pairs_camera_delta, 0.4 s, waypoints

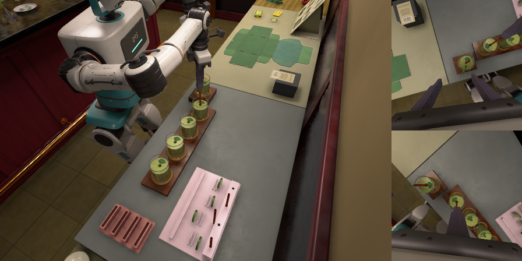R 18 -189 887, 3 64 77, 29 73 -62, 0. L 14 -375 1012, 17 70 69, -55 65 -53, 92. Camera 760, -3 -64 -77

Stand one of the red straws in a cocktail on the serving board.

R: position x=+0 y=+10 z=+13 rotation rx=+0.0 ry=+0.0 rz=+0.0 | L: position x=+0 y=+0 z=+0
